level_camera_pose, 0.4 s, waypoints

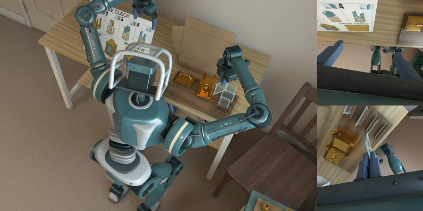R 361 1154 935, 2 100 5, 38 4 -92, 2. L -27 1054 1232, 0 100 0, 79 0 -62, 110. Base. Camera 1401, 3 83 56, 100 -4 0
R590788484502600505538504408002 L493764558500600500579500438110 B500500500

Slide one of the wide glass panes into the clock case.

R579789503502600507577503437000
